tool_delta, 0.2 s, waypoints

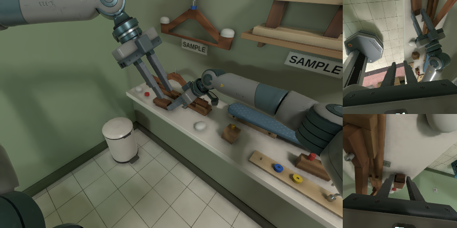R 8 473 616, -56 74 37, -55 0 -83, 47. L -22 268 419, 48 86 -16, 63 -21 75, 28. Base. Camera 1322, 0 65 76, 100 0 0

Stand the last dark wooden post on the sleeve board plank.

R505501509500500500500 L500500500 B500500500
